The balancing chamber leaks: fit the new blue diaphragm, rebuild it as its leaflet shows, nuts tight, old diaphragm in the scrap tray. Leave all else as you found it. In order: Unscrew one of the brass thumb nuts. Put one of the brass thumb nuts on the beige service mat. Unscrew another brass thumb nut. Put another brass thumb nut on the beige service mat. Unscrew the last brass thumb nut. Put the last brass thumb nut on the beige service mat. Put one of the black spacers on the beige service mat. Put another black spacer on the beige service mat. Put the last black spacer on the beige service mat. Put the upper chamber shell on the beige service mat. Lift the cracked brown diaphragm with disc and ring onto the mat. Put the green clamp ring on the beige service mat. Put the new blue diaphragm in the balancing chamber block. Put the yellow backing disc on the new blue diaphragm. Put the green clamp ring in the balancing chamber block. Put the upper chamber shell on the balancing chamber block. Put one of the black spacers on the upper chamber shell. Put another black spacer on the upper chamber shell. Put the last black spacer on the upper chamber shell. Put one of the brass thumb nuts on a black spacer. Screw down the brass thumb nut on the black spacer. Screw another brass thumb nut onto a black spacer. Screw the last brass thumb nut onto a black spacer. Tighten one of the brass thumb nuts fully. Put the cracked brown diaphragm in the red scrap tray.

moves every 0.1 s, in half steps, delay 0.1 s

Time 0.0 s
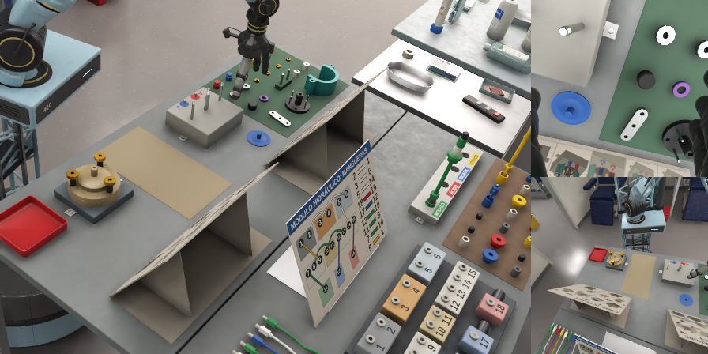C542 R531776667500600500532500595152t500408676i530590678m500590678r470590678e445639629

hold
Ri500503499r500503499
Ri500513494r500513494
Ri500520490r500520490
Ri500528482r500528482
Ri500522485r500522485
Ri500515489r500515489
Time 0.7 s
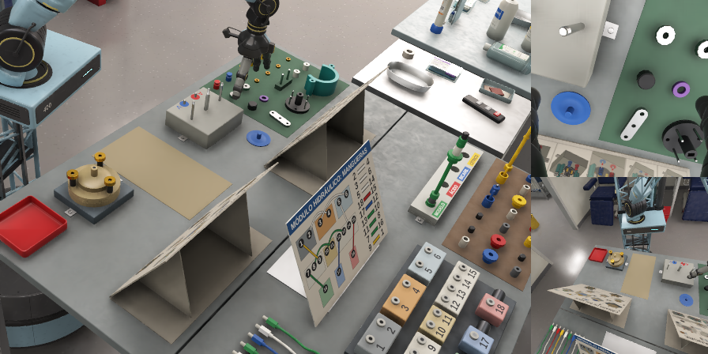C542 R531776667500600500532500595152t500407676i530614666m500590678r470614666e445639629

Ri500507494r500507494
hold
hold
R500486500t500504500m500497500
R500468500t500507500m500493500
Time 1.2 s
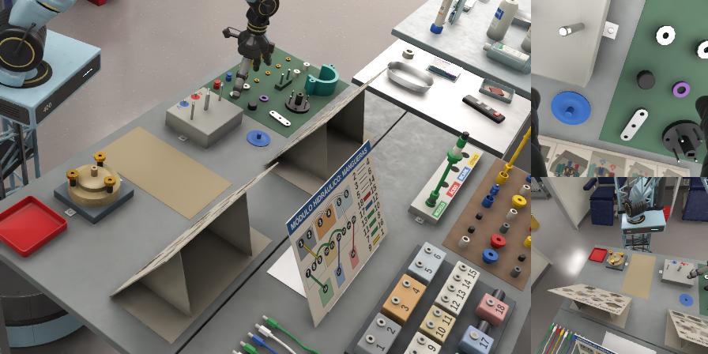C542 R531776667499600500532500595152t500407676i530621660m500590678r470621660e445639629

R498466500t500510500m500490500
R498482500t500511500m500490500
Rt500510499m500490499
Rt500508499m500490499
Rt500506499m500489499
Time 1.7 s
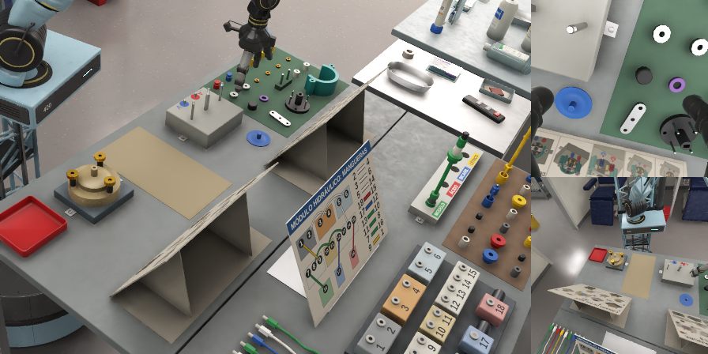C542 R531771667500600500532500595129t500422676i530621661m500575678r470621661e442637629

R500500498t500506500m500489500
Rt500507500m500489500
Rt500508500m500494500
Rt500508500m500494500 B497500500
Rt500509500m500495500 B487500500
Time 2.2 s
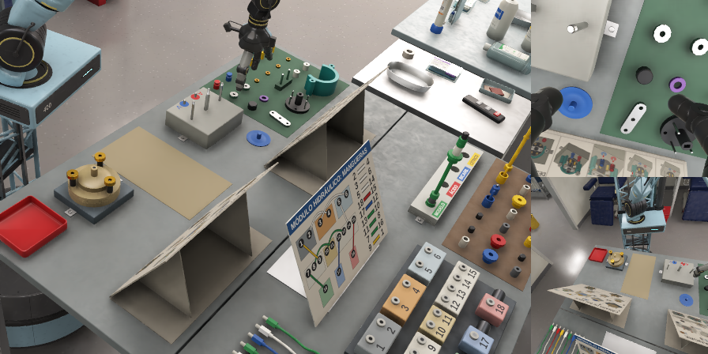C542 R531771667500600500532500595106t500431676i530621661m500560678r470621661e443637629

Rt500509500 B471500500
Rt500499500m500496500 B457500500
Rt500510500i500502499m500478498r500502499 B450500500
Rt500499500i500504496m500499501r500504496 B450500500
Rt500503500m500504501 B457500500
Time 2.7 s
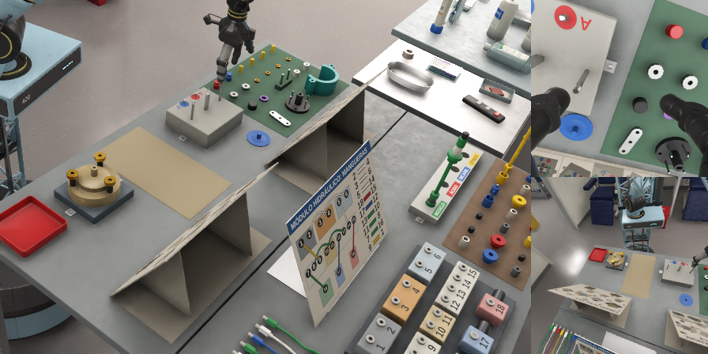C542 R512771673500600500532500595083t500440676i530621660m500546677r470621660e427637634

Rt500504500m500508501 B470500500
Rt500503500m500505500 B486500500
Rt500502500
hold
hold
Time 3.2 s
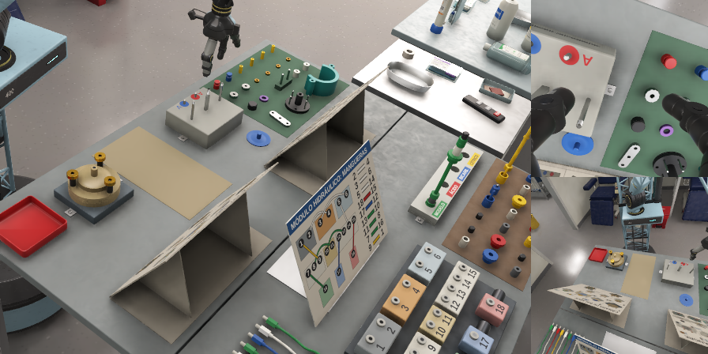C542 R503771676500600500532500595089t500442676i530625657m500555678r470625657e414637638

hold
hold
R489500477
R474498453500502500500
R460496425500506500500
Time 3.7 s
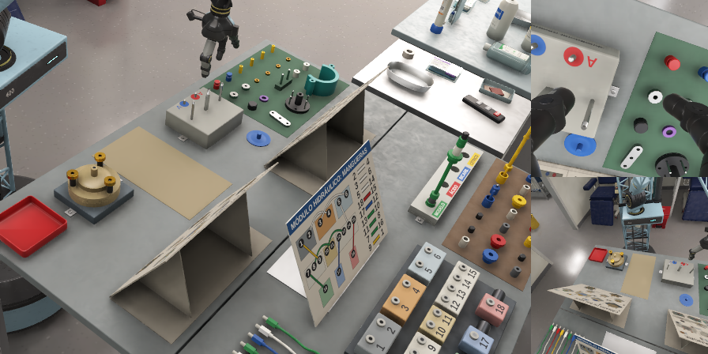C542 R501771673500600500532500595090t500442676i530625657m500555678r470625657e413637637

R450498406500506500500
R444498395500506500500
R443496391500506500500
R443496391500506502500
R442498392500506502500
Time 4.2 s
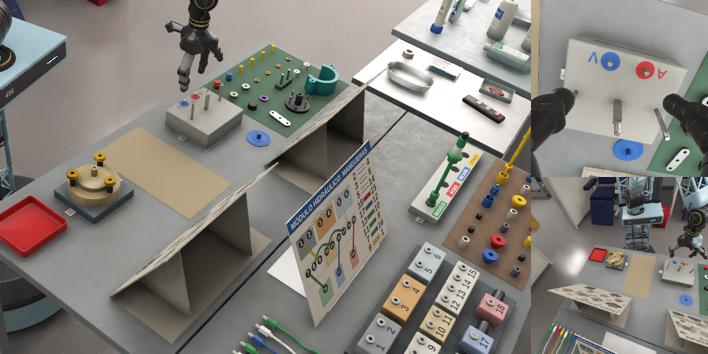C542 R487770647501600500537500593090t500442676i530625657m500555678r470625657e401628627

R442498392500506502500
R443498391500508502500
R443498391498508502500
R442498392498506502500
R442498392500506500500
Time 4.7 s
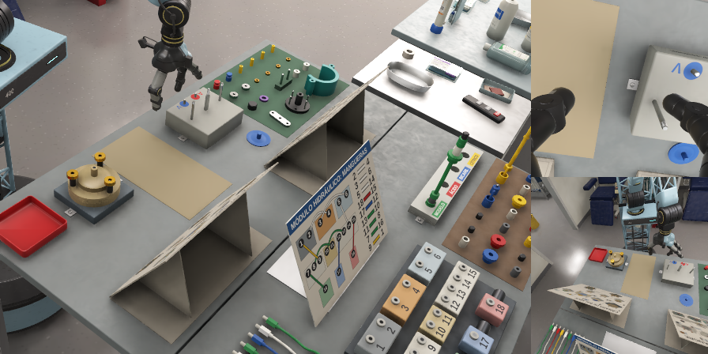C542 R472770618500600500543500590090t500442676i530625657m500555678r470625657e388622618

R443498391500506502500
R443498391498506502500
R442498392498506502500
R442496392498508502500
R442498392500508502500
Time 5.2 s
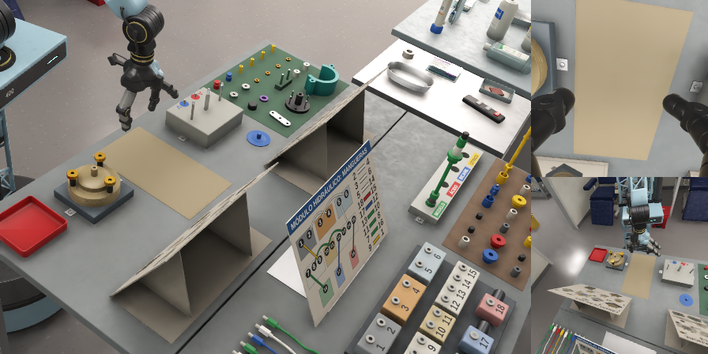C542 R456769589500600500547500588090t500442676i530625657m500555678r470625657e377619612

R444498393500506500500
R445498391498506500500
R444498393498506502500
R447498402498506502500
R459498421498506502500
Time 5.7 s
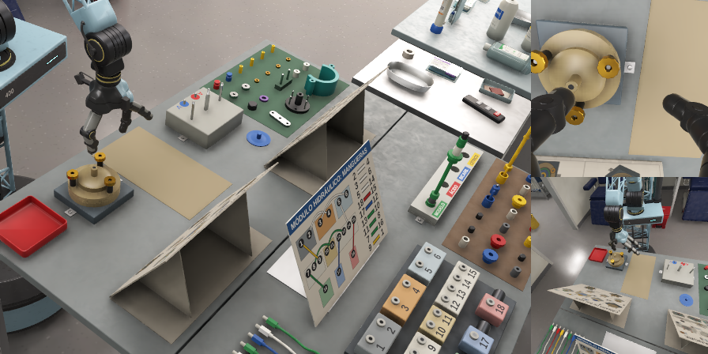C542 R441769560500600501553499585090t500442676i530625657m500555678r470625657e372618606

R470498444
R486500472
R496500491
hold
hold
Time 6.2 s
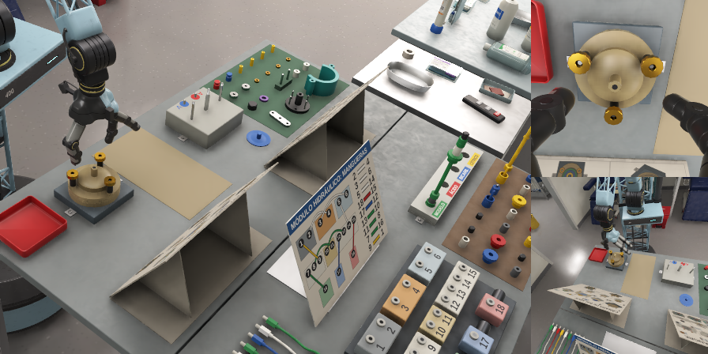C542 R435769550500600500554500584090t500442676i530625657m500555678r470625657e371619603

R518506486t500501500m500499500
R537514472t500505500m500495500
R550524462500502500500t500508500m500492500e556522470
R550528460t500511500m500489500
R538532470t500511500m500489500
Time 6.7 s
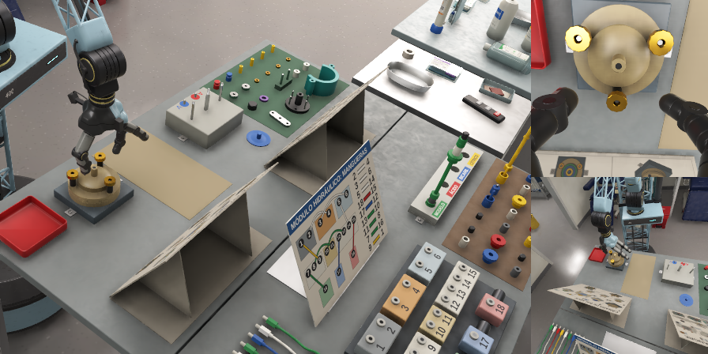C542 R443772544499600500555500583080t500447676i530625657m500550678r470625657e378621598

R525536479t500511500m500488500
R512538491t500512500m500488500
R505538497t500512500m500489500
R500538498t500503499i500499501m500496499r500499501
R502532500t500506499i500495505m500491498r500495505
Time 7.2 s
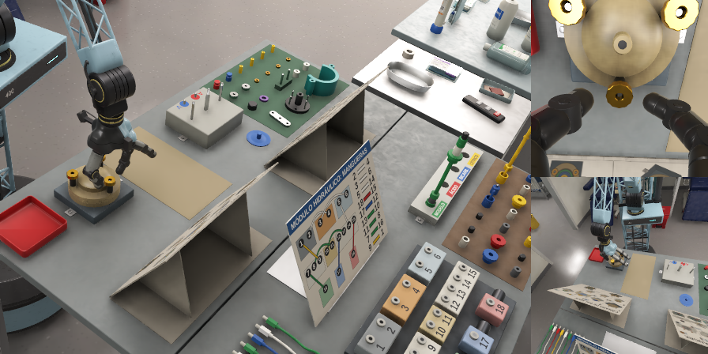C542 R448782540499600500555500583047t500463676i530625657m500533678r470625657e388627591

R523518507t500503500i500500501m500498500r500500501
R544506514t500502500m500498500
R547500519t500505499i500499501m500495499r500499501
R537500525t500503500i500502498m500501500r500502498
R523498534
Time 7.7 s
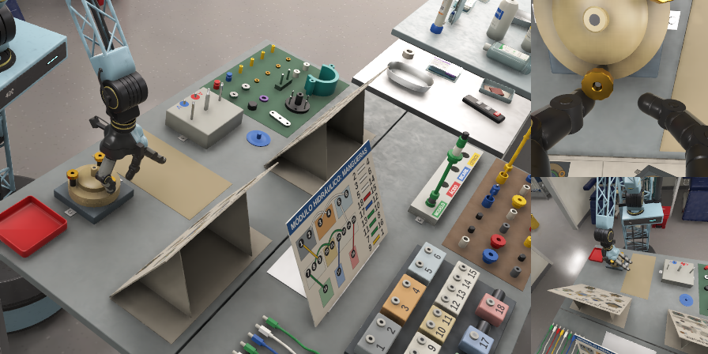C542 R456786542500600500555501583041t500463676i530622659m500528677r470622659e394630590

R509500541t500506499
R490500543t500507499i500503497r500503497
R473500539
R459500528
R454502512
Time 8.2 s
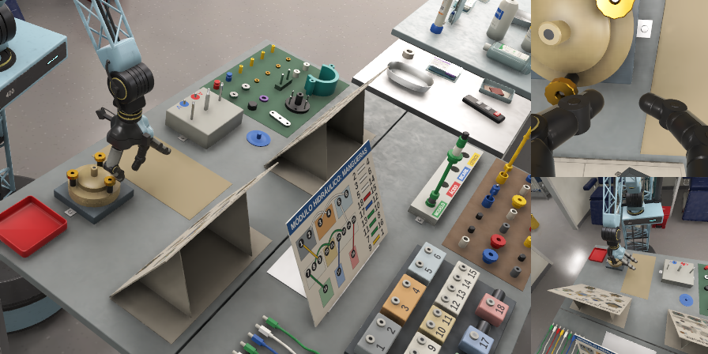C542 R456785552500600499554501584034t500473675i530622659m500530678r470622659e394628594

R456502494t500495501
R461500481t500493501
R473500467t500491502
R489500459t500489502
R508500455t500488503
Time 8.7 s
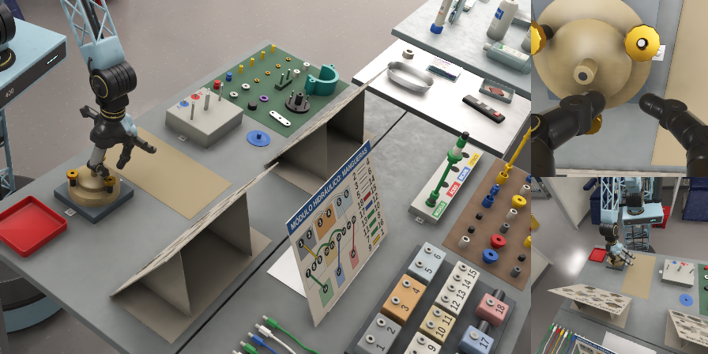C542 R447785549500600500555500583034t500473674i530622659m500530678r470622659e389626594

R526500457t500489502
R540502470t500495501
R542500487
R538498505t500502500
R533500518t500504500
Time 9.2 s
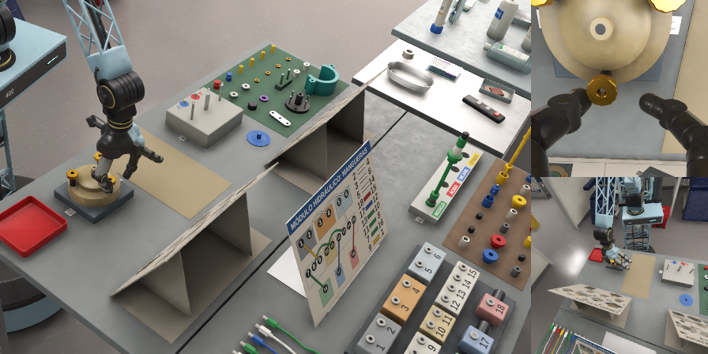C542 R454785542500600500555500583047t500460677i530622659m500530678r470622659e393629589

R522500530t500506499e512500517
R508500539t500508499e505496522
R490500543t500509499
R472500541t500509498
R454502531t500505499
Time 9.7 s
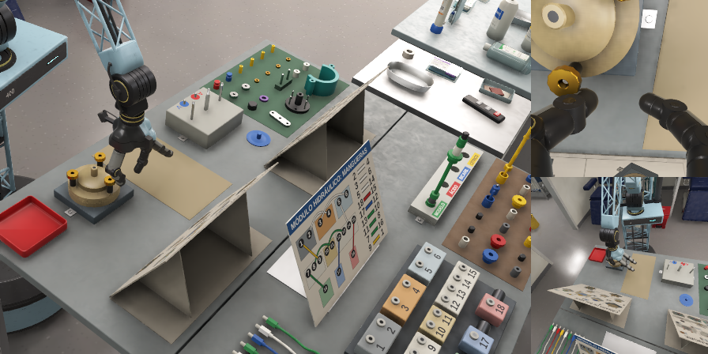C542 R459785550500600499554501584038t500469676i530622659m500530678r470622659e395629593

R452502514
R456502494t500497501
R461500481t500494502
R473500467t500491502
R489500459t500489503
